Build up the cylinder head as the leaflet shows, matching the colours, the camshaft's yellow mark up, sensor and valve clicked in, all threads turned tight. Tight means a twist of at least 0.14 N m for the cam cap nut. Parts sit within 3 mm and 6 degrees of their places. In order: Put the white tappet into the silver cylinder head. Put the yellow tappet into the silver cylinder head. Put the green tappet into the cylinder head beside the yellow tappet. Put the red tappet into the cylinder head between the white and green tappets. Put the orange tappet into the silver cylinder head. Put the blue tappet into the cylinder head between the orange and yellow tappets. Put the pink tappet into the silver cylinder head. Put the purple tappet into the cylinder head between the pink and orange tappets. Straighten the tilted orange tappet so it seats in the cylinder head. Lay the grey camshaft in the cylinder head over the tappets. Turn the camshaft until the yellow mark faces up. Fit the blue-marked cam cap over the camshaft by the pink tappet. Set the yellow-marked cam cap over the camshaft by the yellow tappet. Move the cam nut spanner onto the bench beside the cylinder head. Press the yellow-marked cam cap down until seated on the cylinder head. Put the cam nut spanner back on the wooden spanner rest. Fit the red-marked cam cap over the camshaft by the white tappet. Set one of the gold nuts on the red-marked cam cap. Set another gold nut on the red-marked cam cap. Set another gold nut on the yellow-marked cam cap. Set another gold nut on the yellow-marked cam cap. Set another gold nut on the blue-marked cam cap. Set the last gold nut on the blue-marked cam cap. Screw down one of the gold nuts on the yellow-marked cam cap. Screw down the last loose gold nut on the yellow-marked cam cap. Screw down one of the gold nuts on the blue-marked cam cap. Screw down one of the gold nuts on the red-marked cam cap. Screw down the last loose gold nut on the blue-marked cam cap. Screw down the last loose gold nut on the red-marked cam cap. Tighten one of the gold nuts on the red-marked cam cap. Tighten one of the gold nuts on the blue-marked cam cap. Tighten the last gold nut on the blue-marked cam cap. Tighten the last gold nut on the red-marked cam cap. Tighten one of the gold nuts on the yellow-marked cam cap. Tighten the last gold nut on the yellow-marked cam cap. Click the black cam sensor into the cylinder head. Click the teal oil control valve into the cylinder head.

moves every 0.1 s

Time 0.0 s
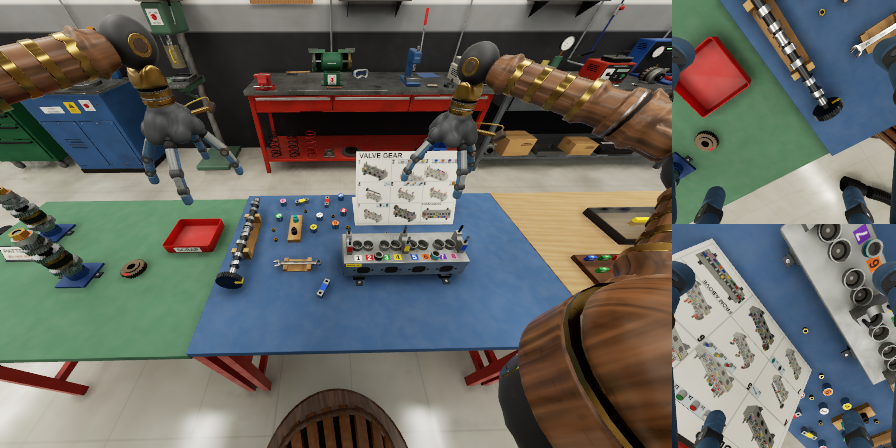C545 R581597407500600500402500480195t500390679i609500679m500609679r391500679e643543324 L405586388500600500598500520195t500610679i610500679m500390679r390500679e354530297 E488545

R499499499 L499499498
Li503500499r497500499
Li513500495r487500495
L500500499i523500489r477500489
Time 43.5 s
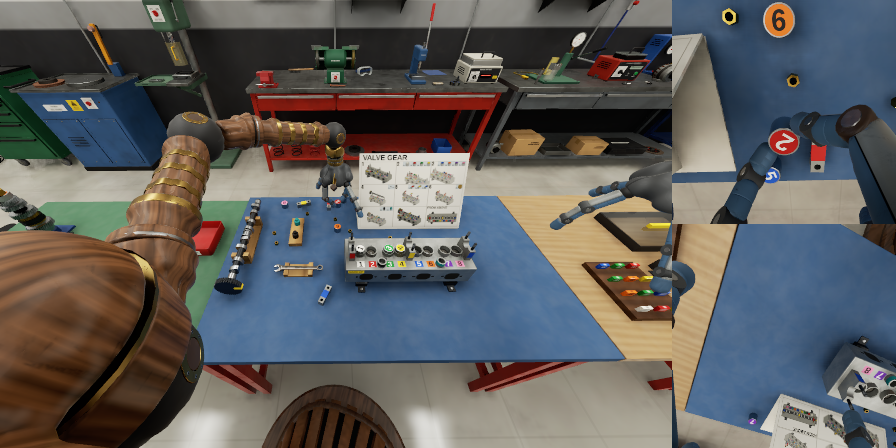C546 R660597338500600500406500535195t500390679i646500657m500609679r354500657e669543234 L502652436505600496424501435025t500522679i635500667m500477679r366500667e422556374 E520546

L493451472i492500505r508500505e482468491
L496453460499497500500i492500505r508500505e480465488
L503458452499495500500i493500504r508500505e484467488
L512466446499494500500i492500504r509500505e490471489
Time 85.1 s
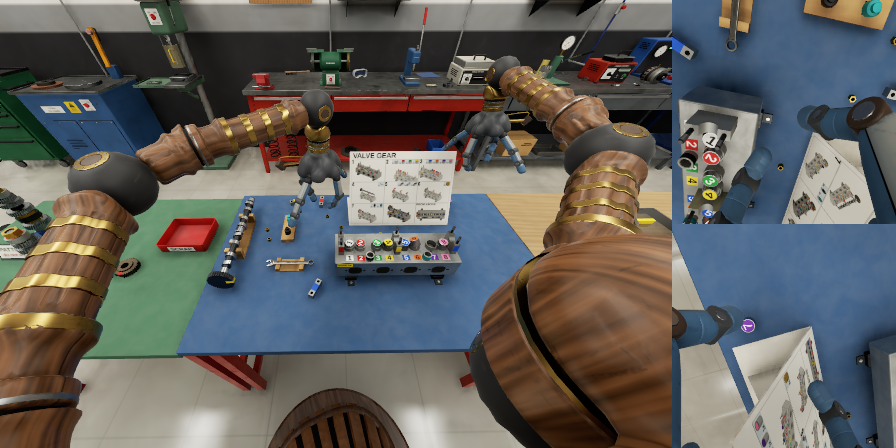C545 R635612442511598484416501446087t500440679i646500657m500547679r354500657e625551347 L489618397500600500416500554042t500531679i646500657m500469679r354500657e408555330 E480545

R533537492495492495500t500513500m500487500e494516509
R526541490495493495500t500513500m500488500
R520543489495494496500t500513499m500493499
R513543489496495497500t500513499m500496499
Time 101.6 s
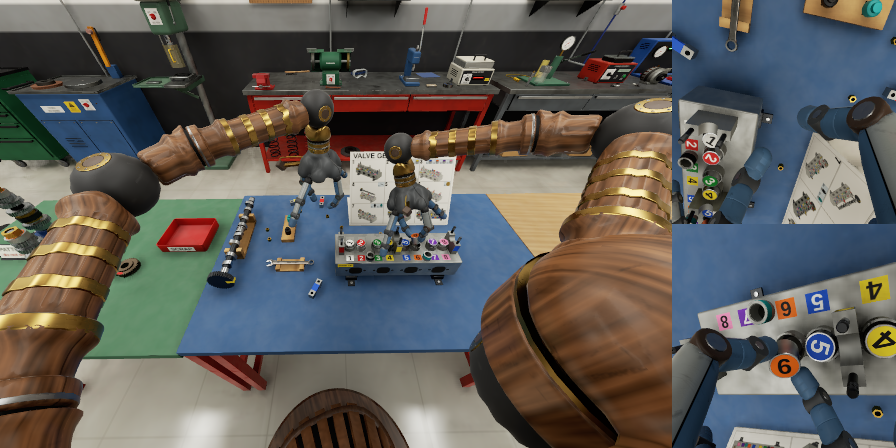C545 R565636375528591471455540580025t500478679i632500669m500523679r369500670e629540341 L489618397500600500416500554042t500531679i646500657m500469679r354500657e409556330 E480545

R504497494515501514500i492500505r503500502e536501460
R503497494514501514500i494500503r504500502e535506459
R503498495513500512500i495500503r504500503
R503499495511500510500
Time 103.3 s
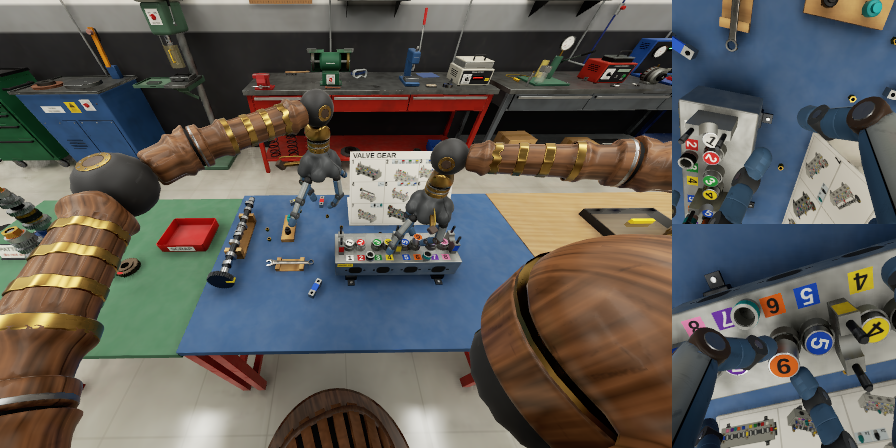C545 R567637374500600500451500587025t500478679i616500677m500522678r378500675e650544314 L489617397500600500416500554042t500531679i646500657m500469679r354500657e408556331 E480545

R499508498
R499508499
R500508499
R500508499e499504504
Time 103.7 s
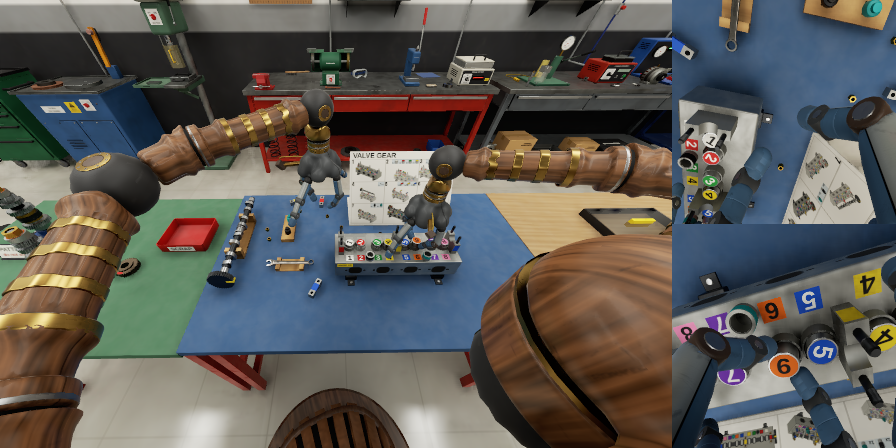C545 R567641374500600500451500587025t500478679i616500677m500522678r378500675e650547315 L489618397500600500416500554042t500531679i646500657m500469679r354500657e408556331 E480545

hold
hold
hold
hold
Rt500503499m500495498r496500498 L493499499500496500500t500502500m500499500
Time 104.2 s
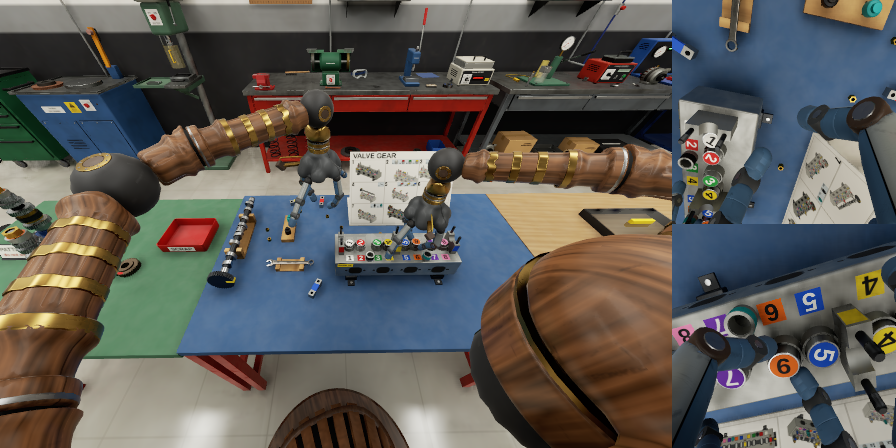C545 R567642374500600500451500587025t500477679i616500677m500522678r378500675e650547315 L489618397500600500416500554042t500531679i646500657m500469679r354500657e408556331 E480545

Rt500501500m500499500r499500500 L486499498500491500500
R499497498t500499500m500501500 L478500498500485500500e487500496
R499495498t500498500m500502500 L473501498500479500500e483498494
R499490499t500498499m500502499 L467501498500472500500e477500491
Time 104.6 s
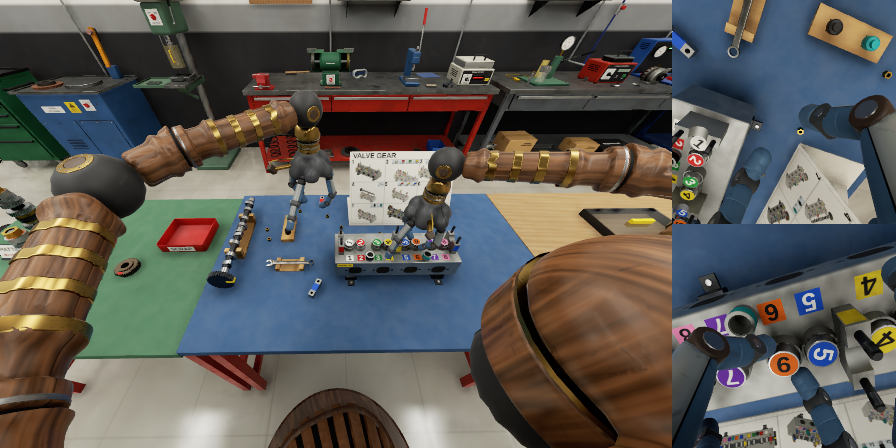C545 R567641374500600500451500587029t500476679i616500677m500524679r379500676e650547315 L480618397499600500406500534045t500533679i646500657m500468679r354500657e402555329 E480545

R501484500t500497500i502500499m500503500r497500498 L464502498500467500500e477501491
R506478502t500496500i514500493m500504500r487500492 L464503497500463500500e475502489
R513474506i517500491r481500487 L465503497500461500500e478501490
R526473512i517500490m500503500r485500490 L467503497500460500500e479503490
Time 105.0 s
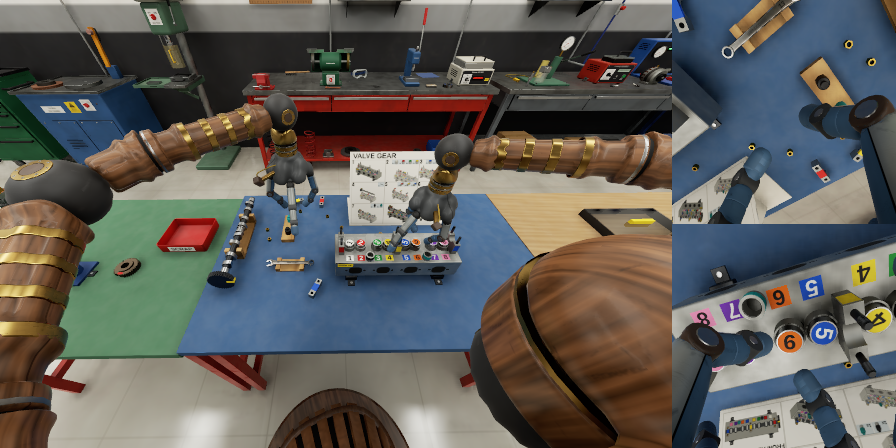C545 R570632375500600500451500587036t500472679i627500671m500527678r371500671e651542312 L465620397500600500402500480045t500533679i646500657m500468679r354500657e390555324 E480545

R538475517500501500500t500499500i515500489r485500488 L468504497500460500500e481502490
R546477521500506500500i513500490 L469505496500460500500e482500490
R550479522500512500500i510500492r492500493 L470505496500460500500e483501490
R552479523500517500500r495500496 L470505497500461500500e484503491
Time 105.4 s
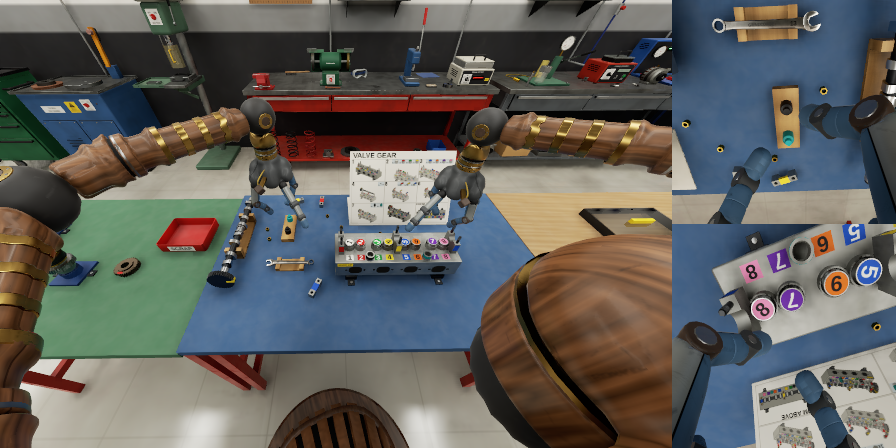C545 R589622384500600500459500591039t500471679i643500660m500529678r359500662e653538302 L452622396500600500432500427045t500533679i646500657m500468679r354500657e381555319 E480545

R552480523500521499500r495500496 L470506496500461500500e485502491
R552482523500524499500r496500496 L471506496500460500500e485502490
R552483522500525499500 L471507496500460500500e486502490
R554484523501525499500 L471507496500460500500e486503490
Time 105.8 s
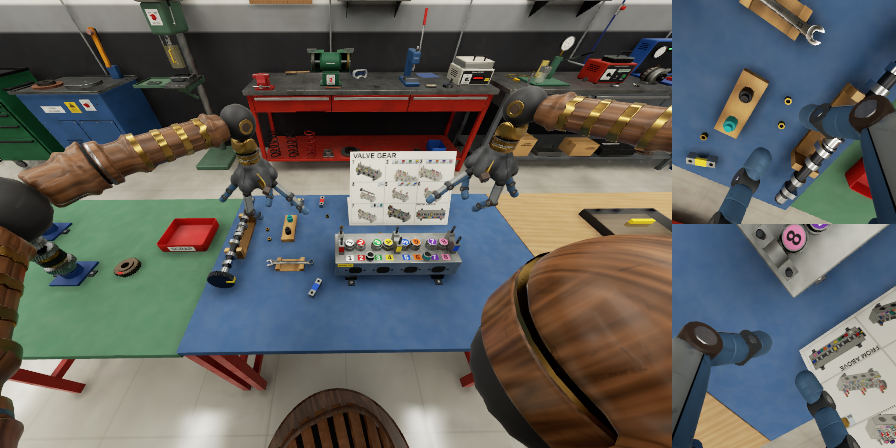C545 R612614395499600499493501600039t500471679i645500658m500529678r357500660e654536299 L439625395500600500486500401045t500533679i646500657m500468679r354500657e373555314 E480545

R553486523501525499500r496500496 L471507496500460500500e486505490
R550488522501523499500r497500497 L471509496500461500500e487504490
R546491521500519498500 L469511496500461500500e486504488
R539493518500514498500 L468511496500460500500e487504489
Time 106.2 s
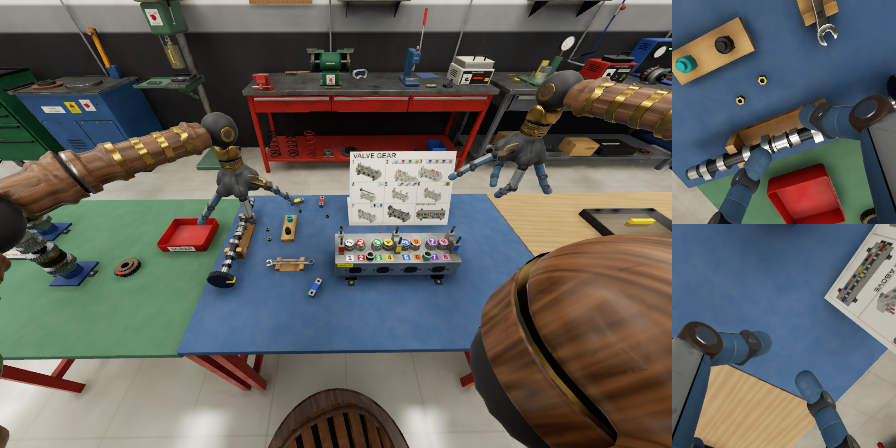C545 R635609405499600499527501596039t500471679i645500658m500529678r358500661e653535302 L426629394500600500546500411045t500533679i646500657m500468679r354500657e366557308 E480545

R530494515501510499500r497500497 L468513496500460500500e487507489
R522497510501507499500 L468516495500462500500e488508490
R514499506r497500497 L469518495501465500500e488508489
R506499502501501499500r497500497 L473520497501470500500
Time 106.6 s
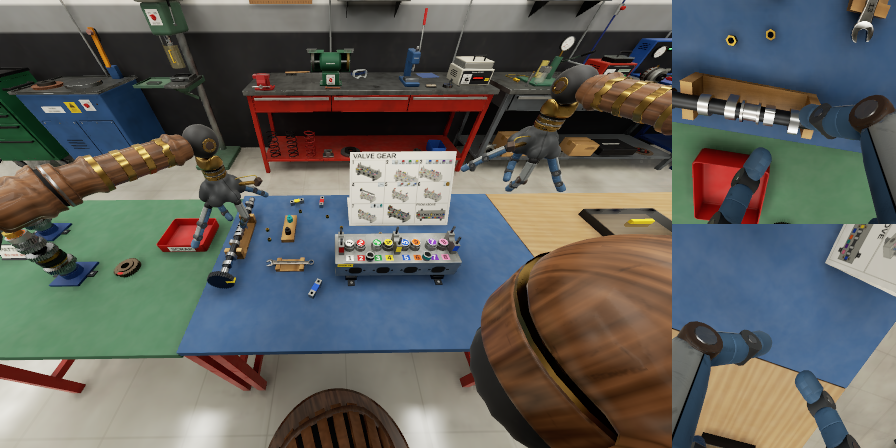C545 R646608410499600500537501593039t500471679i645500658m500529678r360500663e652536305 L412637393500600500587500451045t500533679i646500657m500468679r354500657e359559302 E480545

Rr497500497 L479521497500477500500
Rr494500494 L488518498500485500500
R499499499500500499500 L495515498500492500500
L498508498501497500500
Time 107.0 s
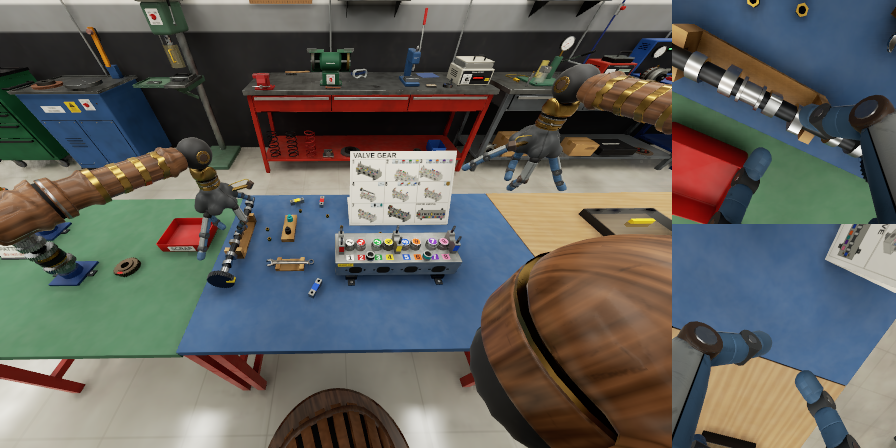C545 R646608411500600500538500593039t500471679i645500658m500529678r361500663e652536305 L407645392500600499597500475045t500533679i646500657m500468679r354500657e357564301 E480545

L499502499501499500500
hold
hold
L500504498
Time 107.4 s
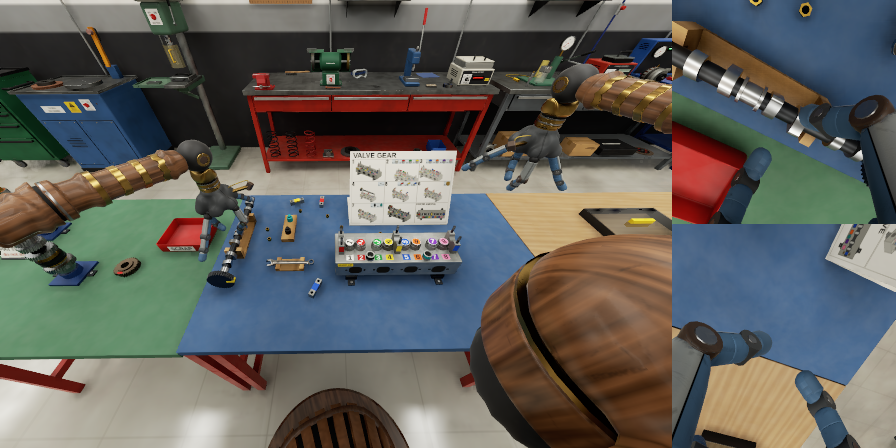C545 R646608411500600500538500593039t500471679i645500658m500529678r360500663e651536306 L406645393500600500597500476045t500533679i646500657m500468679r354500657e357564300 E480545

L500509498e504503505
L501515497500501500500
L501519497
L501522497
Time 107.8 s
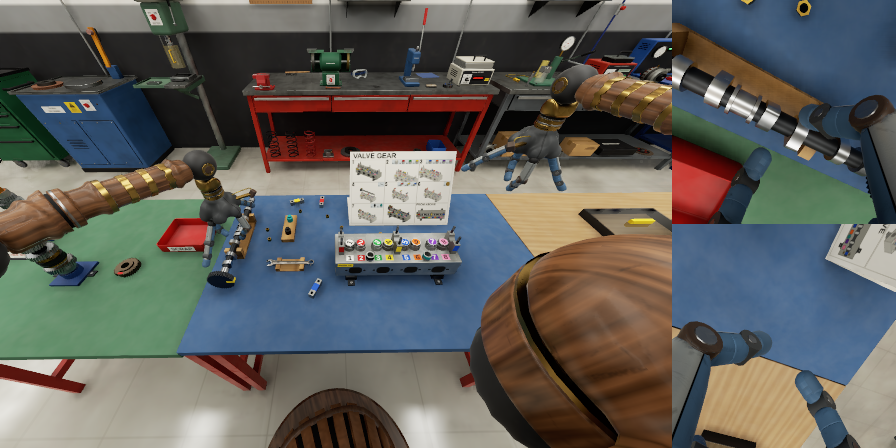C545 R646609411500600500538500593039t500471679i645500658m500529678r360500663e652536306 L407653392500600500597500475045t500533679i646500657m500468679r354500657e357568300 E480545

L500521498
L500517498
L499511499
L499505499
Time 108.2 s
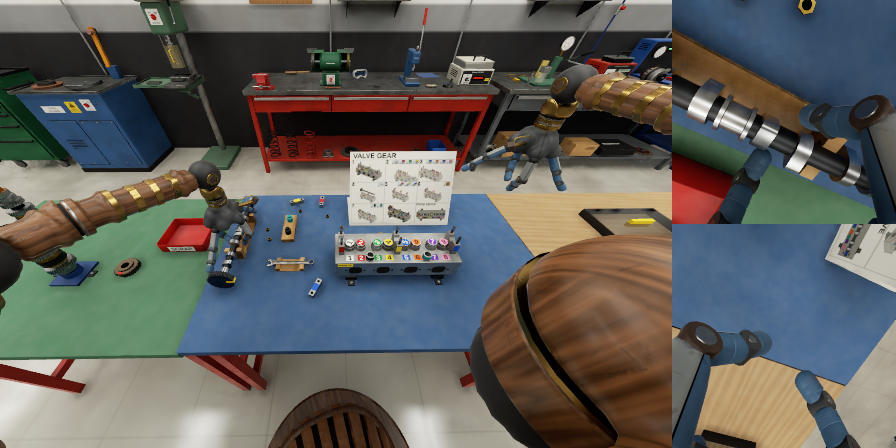C545 R646609411500600500538500593039t500471679i645500658m500529678r360500663e652536305 L407660392500600500597500475045t500533679i646500657m500468679r354500657e357573301 E480545

Le503498503
hold
hold
hold
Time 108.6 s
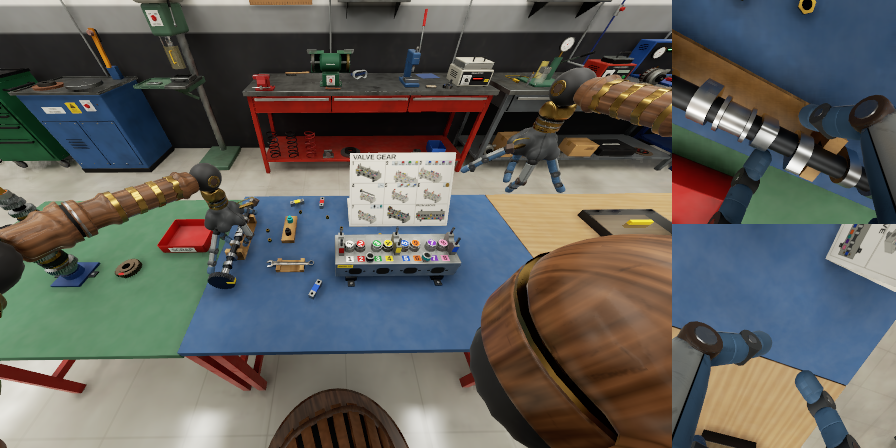C545 R646610411500600500538500593039t500471679i645500658m500529678r360500663e652536306 L407662392500600500597500475045t500533679i646500657m500468679r354500657e358573301 E480545

hold
Lt500494500m500506500
L500500499
Lt500494500m500506500
Lt500494499m500506499
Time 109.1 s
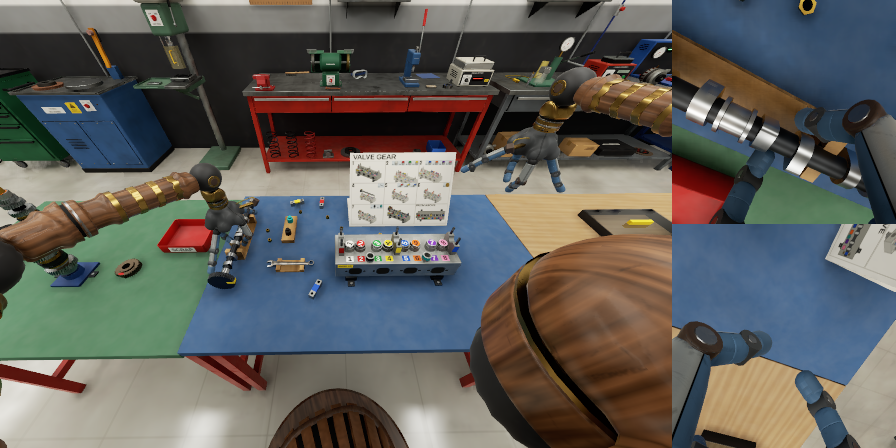C545 R646610411500600500538500593039t500471679i645500658m500529678r360500663e652536306 L407662392500600500597500475034t500527679i646500657m500473679r354500657e358573301 E480545

Lt500494500m500506500
Lt500495500m500506500
Lt500501500m500506500
Lm500507499
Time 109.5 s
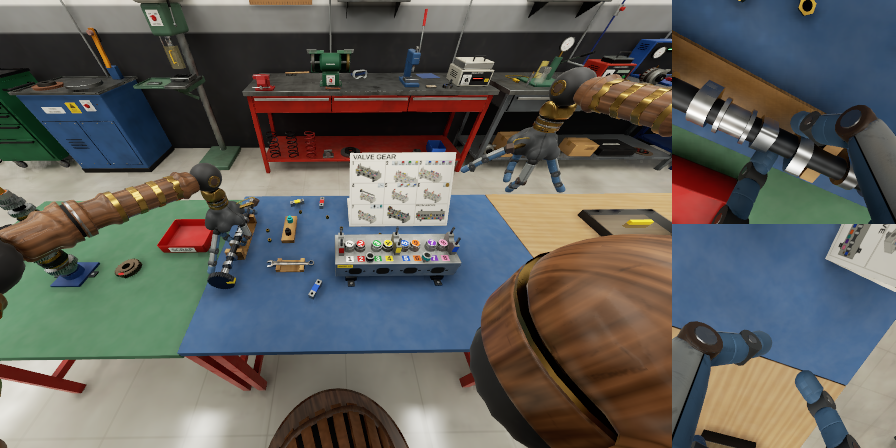C545 R646610411500600500538500593039t500471679i645500658m500529678r360500663e652536306 L407662392500600500597500475024t500523680i646500657m499479680r354500657e358573301 E480545

Lt500486493i497500503m501519490r502500502
Lt500474486i493500506m501530479r506500505
L500499498t500479490i492500506m501523485r508500507
Lt500482490i492500506m502525483r508500506
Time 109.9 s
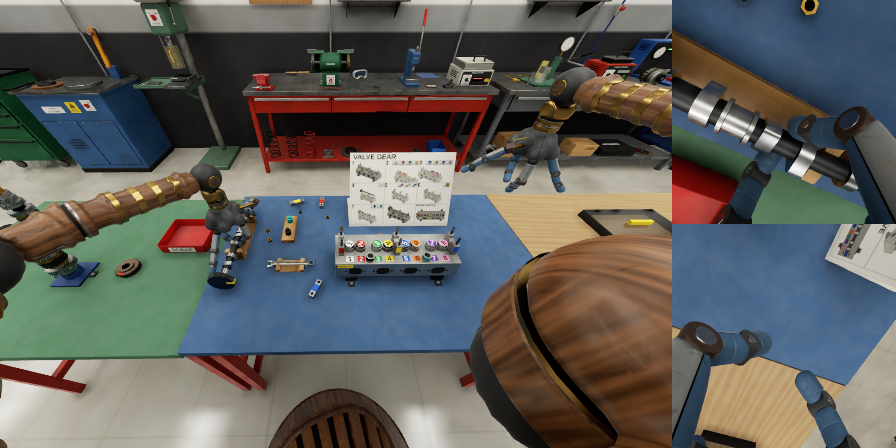C545 R646610410500600500538500593039t500471679i645500658m500529678r360500663e652536305 L407662392500600500597500475016t500518677i640500662m498482678r359500662e358573300 E480545

Lt500481488i492500506m502530479r508500506
L499497498t500478485i492500505m503535474r508500506
L499490498t500475483i492500505m503538470r508500505
L500482498t500472480i492500505m503542465r508500505
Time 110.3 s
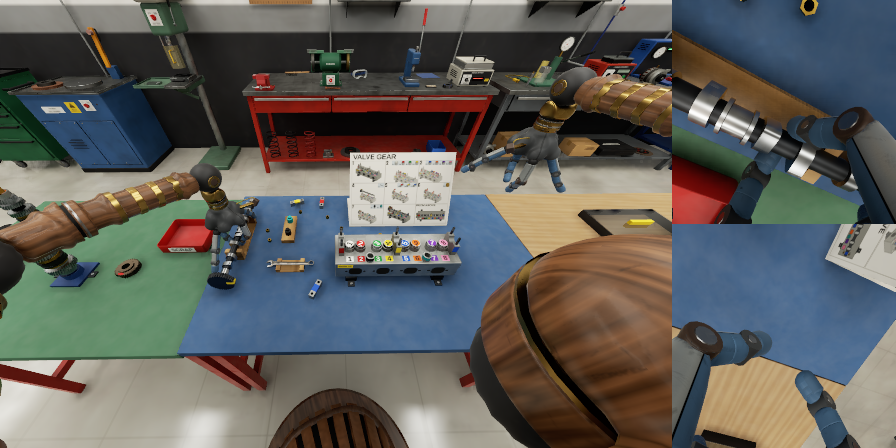C545 R646610410500600500538500593039t500471679i645500658m500529678r360500663e652536305 L407662391500600500597500475016t500518677i631501668m498482678r368500669e358573300 E480545

L505470499500502501500t500470478i492499505m502543463r507500504
L513462499500504501500i492500505r508500504e506479507
L528457498500508500500i491500504r507500504e512481513
L539462497500511500500i491500504r506500503e516486516
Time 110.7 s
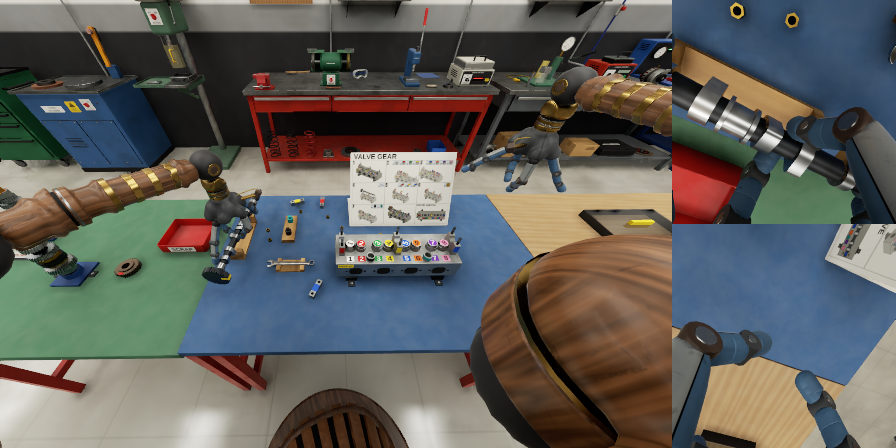C545 R647610410500600500538500593039t500471679i645500658m500529678r360500663e652536305 L413650391499600500595501469015t500517677i622500674m499482678r377500674e359567302 E480545

L545471496500513500500r506500503e519488518
L545477494499515500500e521490519
R499498498 L545477494500516499500e521490518
L545477493500517499500e522491518
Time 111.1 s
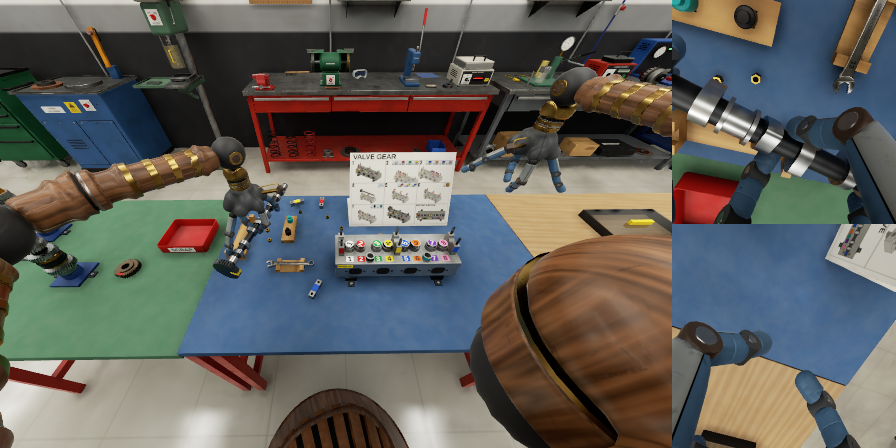C545 R646609410500600500538500593039t500471679i645500658m500529678r360500663e652536305 L433641389500600500586500449015t500517677i616500676m498482678r382500676e366562308 E480545

L545476493500518500500e524493519
L545477492500519500500e526491519
L546480492500520500500i499500501r502500501e526492518
L545479492500520500500e529494519
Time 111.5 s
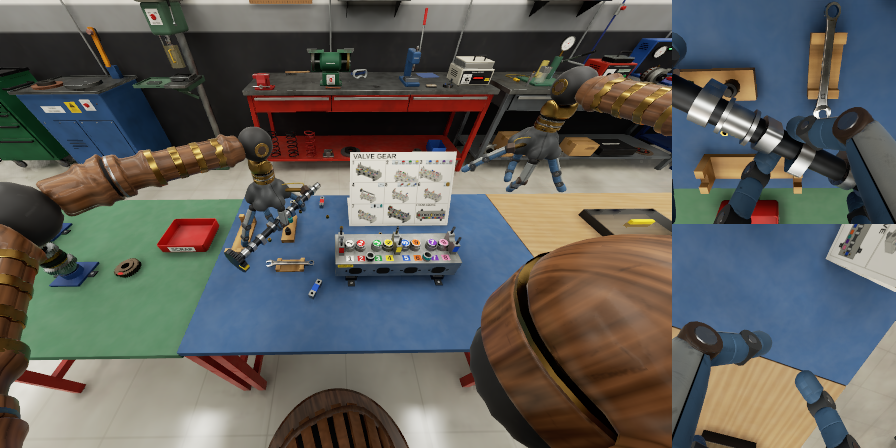C545 R646610410500600500538500593039t500471679i645500658m500529678r360500663e652536305 L453635387499600500568501426015t500517677i616500676m498482678r383500677e376559315 E480545

L546478492499520499500e530491518
L545481491499520499500e530494517
L545479492500520500500e532494517
L545481491500520500500e533494516
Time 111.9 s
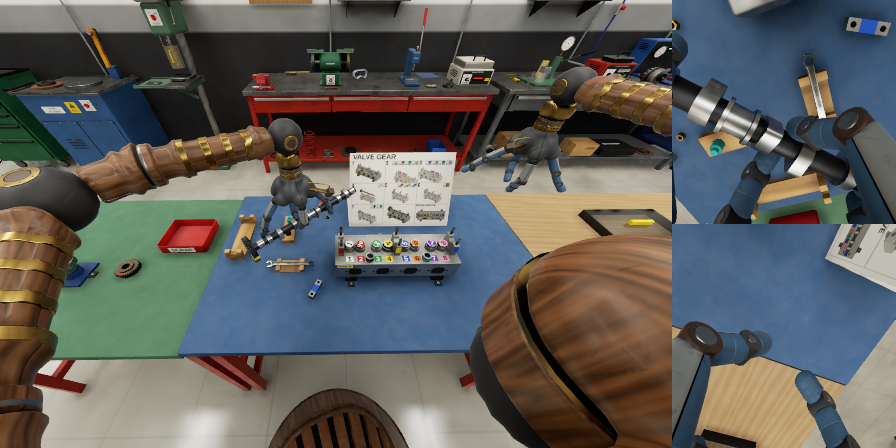C545 R646610410500600500538500593039t500471679i645500658m500529678r360500663e652536305 L473628383500600499542500409015t500517677i615500677m498482678r384499677e388557322 E480545

L546482490500520500500e534495515
L546482490500520500500e535496514
L546482490500519499500e536495513
L546483491500518499500e538494512
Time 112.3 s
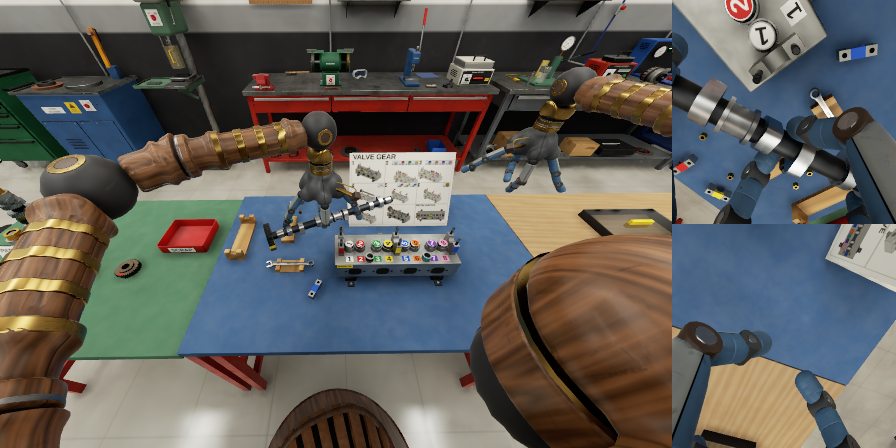C545 R646610410500600500538500593039t500471679i645500658m500529678r360500663e651536305 L493623380500600499513499401015t500517677i615501677m498482678r384499677e402555328 E480545

L546484491501517500500e542495512
L547485491501516500500e541498510
L547487491500515500500e544498509
L547490490500513500500e544497507
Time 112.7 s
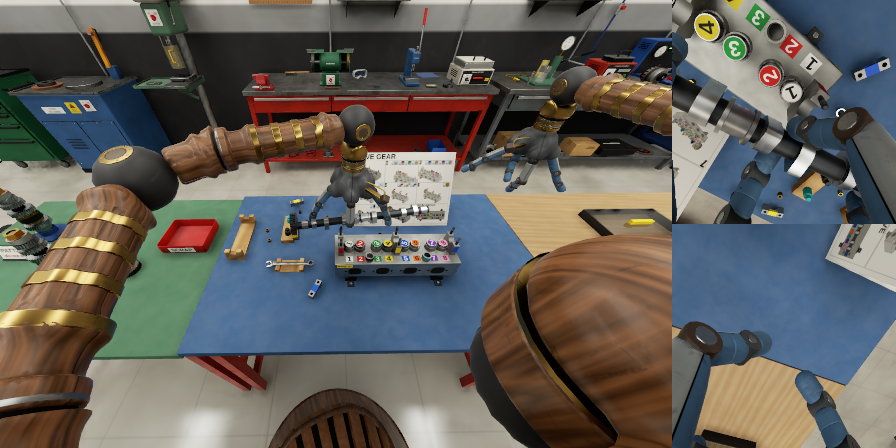C545 R646610410500600500538500593039t500471679i645500658m500529678r360500663e651536305 L514620377500600499488499401015t500517677i615501677m498482678r384499677e419554332 E480545

L546493491501511500500e543499505
L545496491501509500500e545501504
L539501493500506499500e541505503
L531506494e531506501
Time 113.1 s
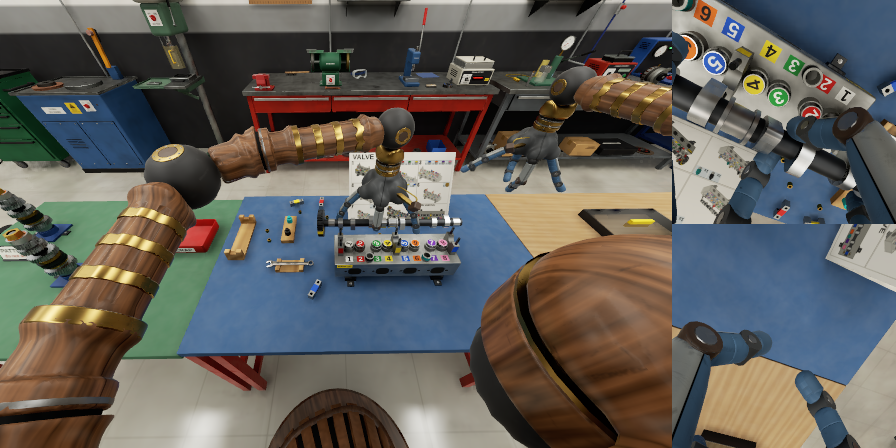C545 R645610410500600500538500593039t500471679i645500658m500529678r360500663e651536305 L533621373500600499474499403015t500517677i615501677m499482678r384499677e436555334 E480545

L516509497e520507501
L505507498501499500500e509507500
L499502498e505503500
Le505500500
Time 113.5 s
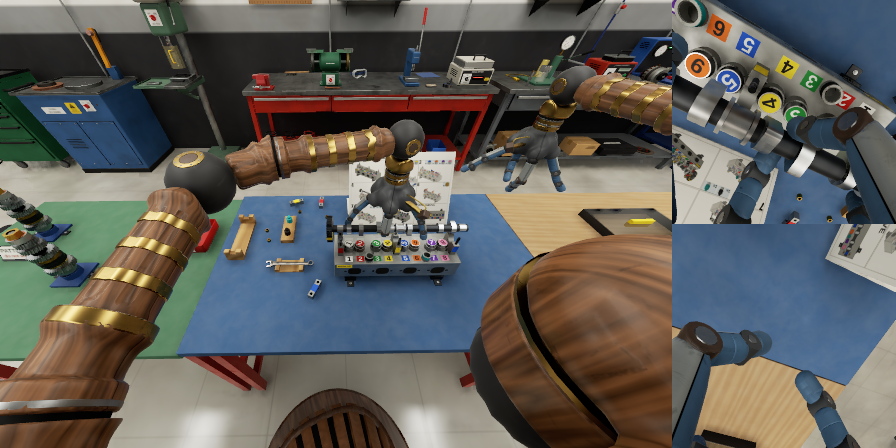C545 R645610410500600500537500593039t500471679i645500658m500529678r360500663e651536304 L538627373500600499474499403015t500517677i615501677m498482678r384499677e440557334 E480545

hold
hold
L499497499501499501500
L500501499501497502500
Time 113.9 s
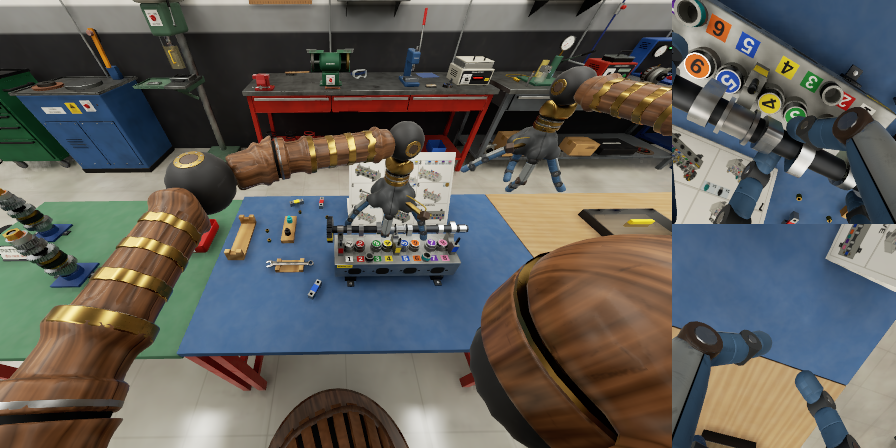C545 R645610410500600500538500593039t500471679i645500658m500529678r360500663e651536305 L538627373499600500475500403015t500517677i615501677m498482678r384499677e441558335 E480545

L500506498500496503500e514503500
L501508498500496503500e515504500
L500506498501498502500e510505500
L500503498e507504500
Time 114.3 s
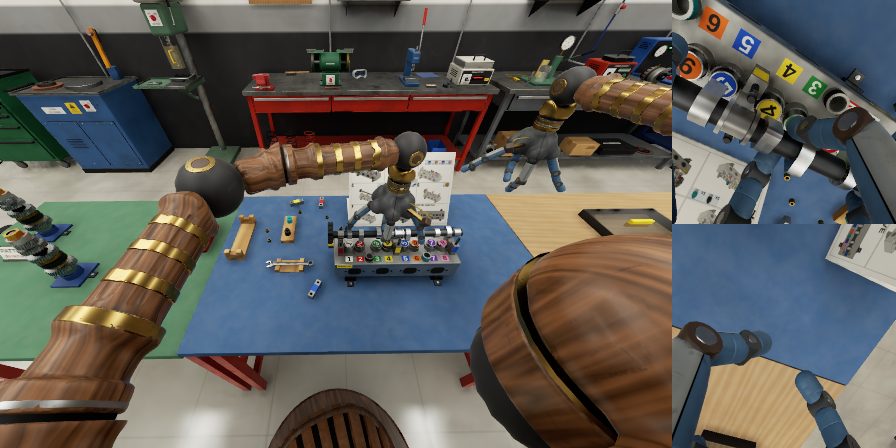C545 R645610410500600500538500593039t500471679i645500658m500529678r360500663e651536305 L538633373496600500480499402015t500517677i615500677m498482678r384499677e443560335 E480545

Le506502500
L499494498e506499500
Le506498500
L499493498
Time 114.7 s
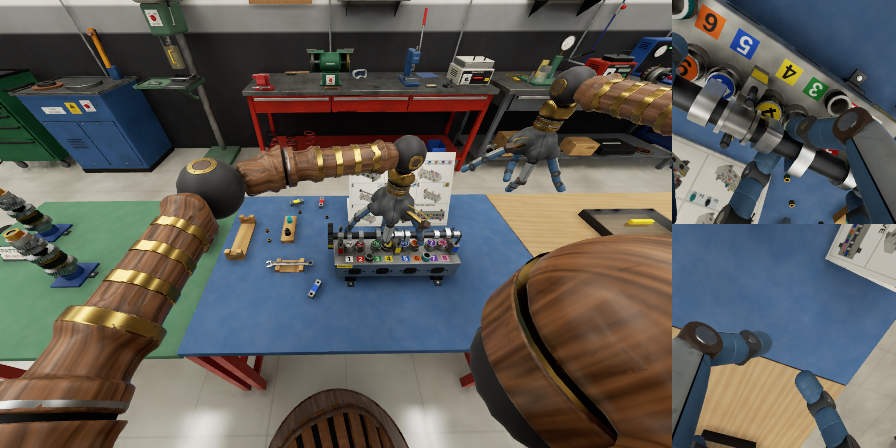C545 R645610410500600500538500593039t500471679i645500658m500529678r360500663e651536305 L538634373496600500480499402015t500517677i615500677m498482678r384499677e444561335 E480545

hold
L499496498
L500499497500500501500e506502499
L500500497e506502499
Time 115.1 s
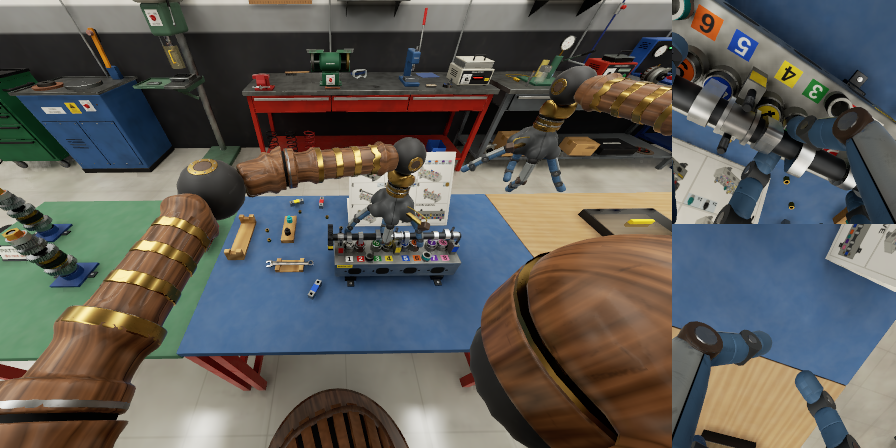C545 R645609410500600500538500593039t500471679i645500658m500529678r360500663e651536305 L538636373495600500480499402015t500517677i615500677m498482678r384499677e444561335 E480545

L500499498e507502500
L499499499500500500500e506501500
L499500498e506501500
L499500498e505505500
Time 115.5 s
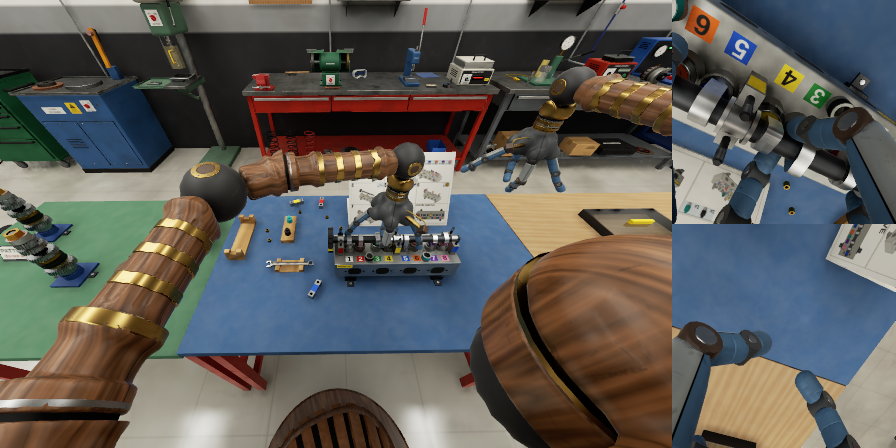C545 R645610410500600500538500593039t500471679i645500658m500529678r360500663e651536305 L538639373495600499479498402015t500517677i615500677m498482678r384499677e444563335 E480545

L499499499e505504500
L499498498e506502500
Le506501500
Le506500500
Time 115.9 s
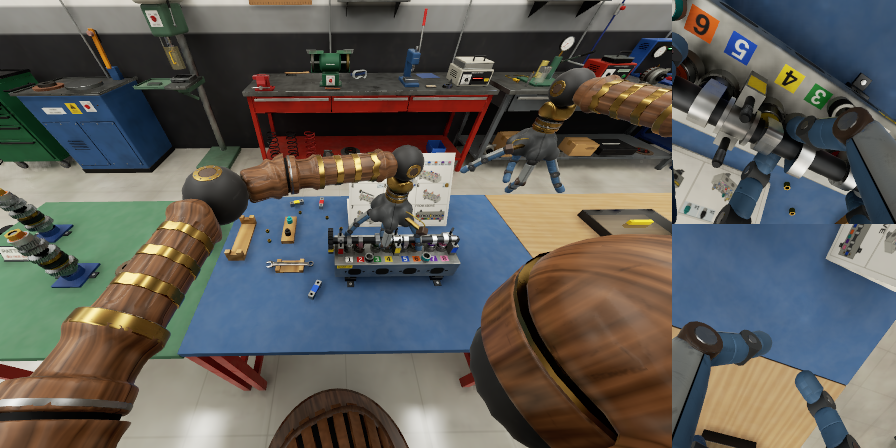C545 R645611410500600500538500593039t500471679i645500658m500529678r360500663e651537305 L538641373495600500479499402015t500517677i615501677m498482678r384499677e444565335 E480545

hold
L499502498t500478485m501534475
Lt500492496m500513493
L499500498t500501500m500499500e503499499
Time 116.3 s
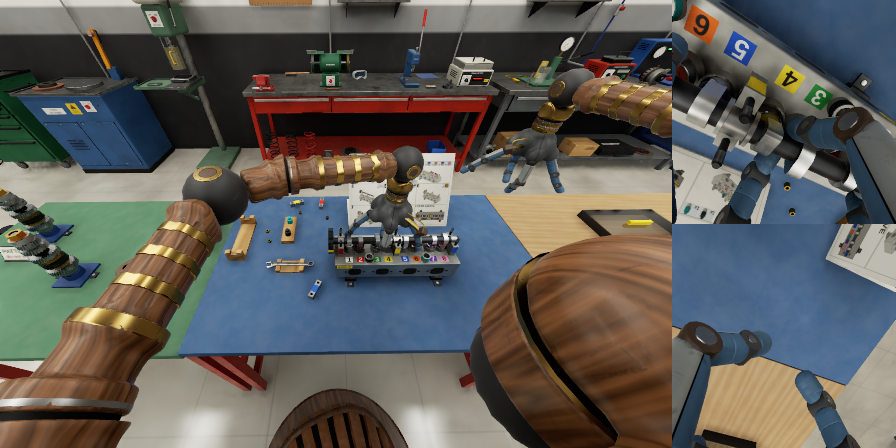C545 R645610410500600500538500593039t500471679i645500658m500529678r360500663e651536305 L539640373495600500479499402016t500517677i615500677m498482678r384499677e444564335 E480545

L499499499t500502500m500499500e503498499
Lt500502500m500499500
L499497499t500502500m501498500
L499495498t500505500i506500497m501494500r495500497
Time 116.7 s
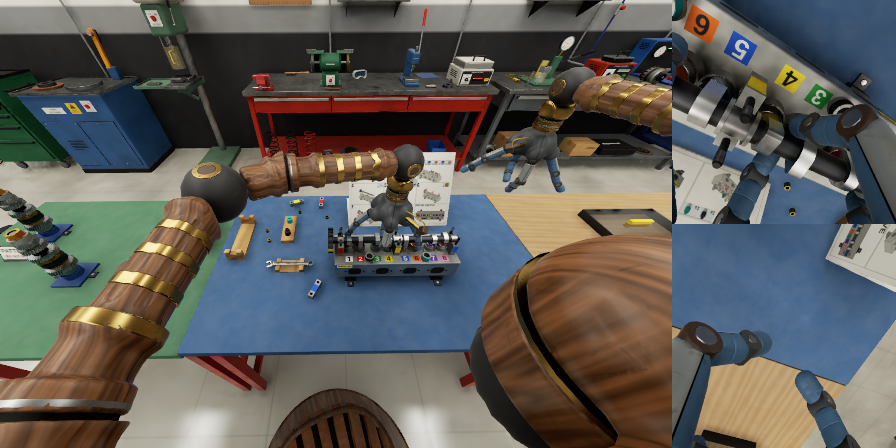C545 R645610410500600500538500593039t500471679i645500658m500529678r360500663e651536305 L539639373495600500479499402022t500520677i615501677m498479679r384499677e444563335 E480545

L499488498t500514501i517500491m501487500r493500496
L498480498t500520501i521500488m501484500r476501485
L496471498502500498500t500520501i519500488m501481501r479501487
L491467497504500496500t500517500i515500489m501481500r486501491e482483499
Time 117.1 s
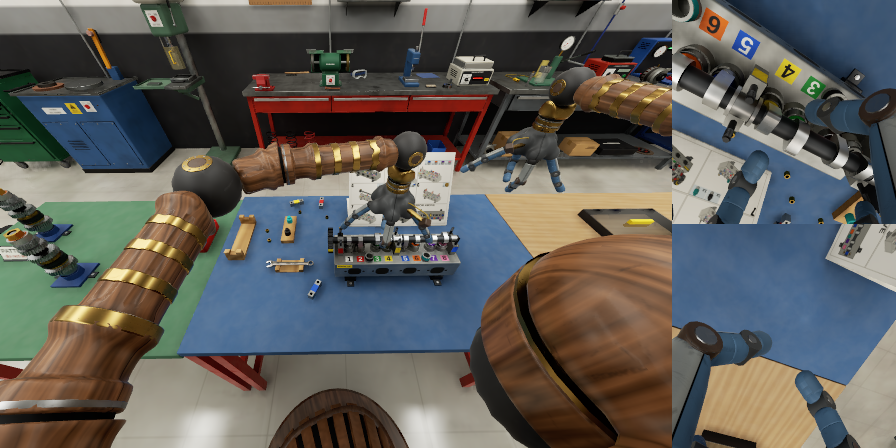C545 R645610410500600500538500593039t500471679i645500658m500529678r360500663e651536305 L538630373497600502479501402062t500542679i637500665m499461679r365500667e442559335 E480545

L476474495508501492500t500516500m501481500r482500487e456484498
L466485492511501488500t500515500i506500495m500482500r491500493
L460492490512501486500
L460497489514501485500
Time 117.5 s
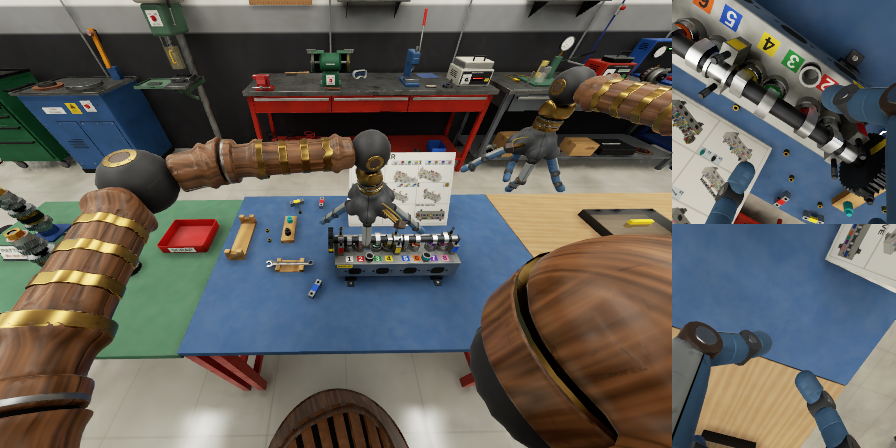C545 R645610410500600500537500593039t500471679i645500658m500529678r360500663e651536305 L524624371515597519480522404098t500559679i645500658m500442679r354500658e416555333 E480545

L461502489515502484500e425515479
L462505489515502484500e426521473
L461506489516501484500e428531467
Re499502504 L460508489516501484500e430540460
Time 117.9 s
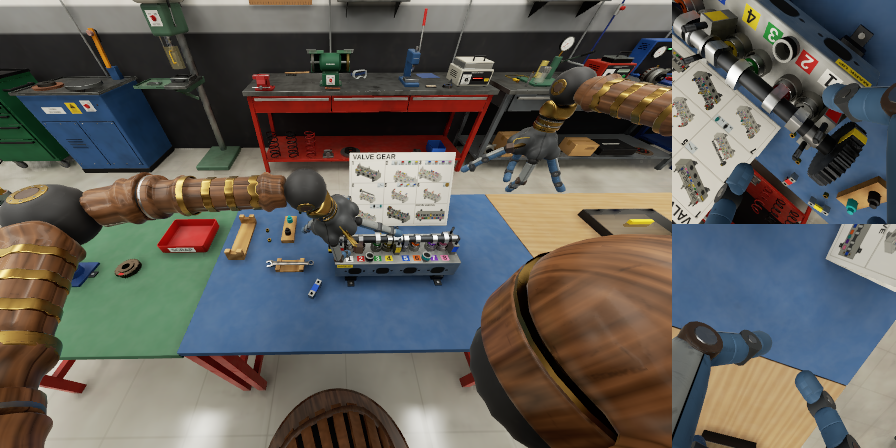C545 R646610410500600500538500593039t500471679i645500658m500529678r360500663e651536305 L508626367538583541487548414100t500560679i645500658m500440679r355500659e383564321 E480545

L460509490516502484500e435542453
L461510490514502485500e441540448
L462509491513501487500e449542445
L468507493510501490500e462536451
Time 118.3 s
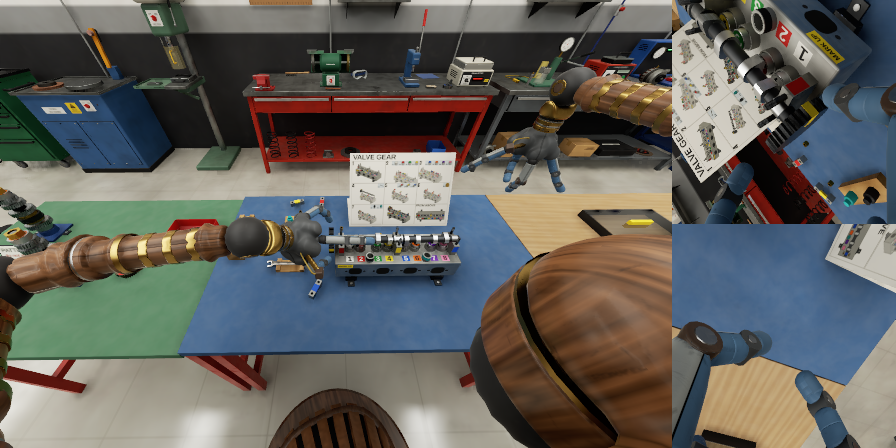C545 R646610411500600500537500593039t500471679i645500658m500529678r360500663e652536306 L492629365554563555497567426100t500560679i645500658m500440679r355500659e357582299 E480545

L477504495506500493500e476523465
L487502497503500497500e488512481
L495501499502500499500e496505493
Le499501499
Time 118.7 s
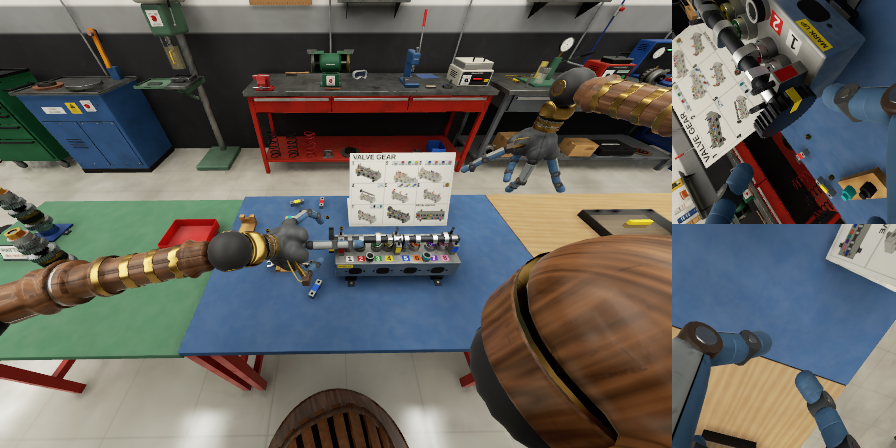C545 R646610411500600500538500593039t500471679i645500658m500529678r360500663e652537306 L488630364557558558500571429100t500560679i645500658m500440679r355500659e349589288 E480545

L499499499
hold
hold
L502502501
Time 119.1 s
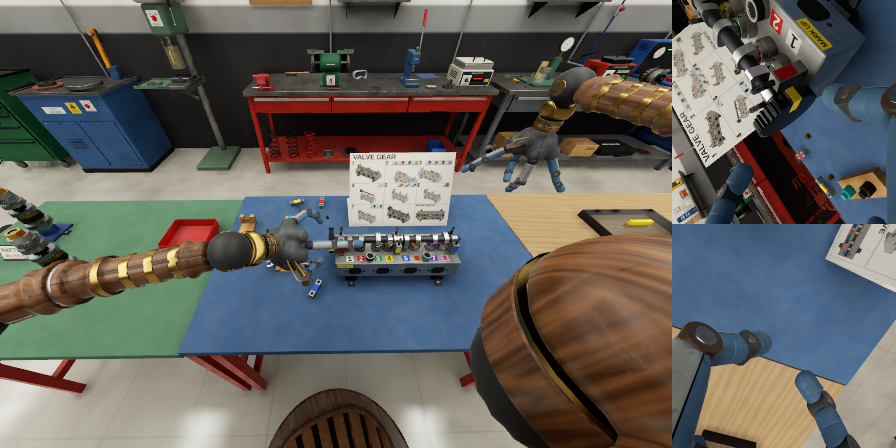C545 R646610411500600500538500593039t500471679i645500658m500529678r360500663e652536306 L488630364557558558501571429100t500560679i645500658m500440679r355500659e349589288 E480545

L505505504
L509509508
L511512511
L512513511499500500500
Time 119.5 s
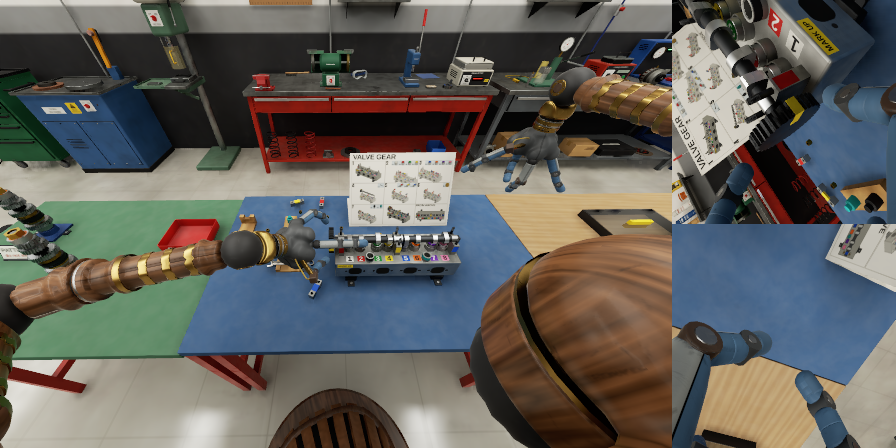C545 R646610411500600500538500593039t500471679i645500658m500529678r360500663e652536306 L492635369557558558500570429100t500560679i645500658m500440679r355500659e353593291 E480545

L511512511
L509509508
L506506505
L503502502
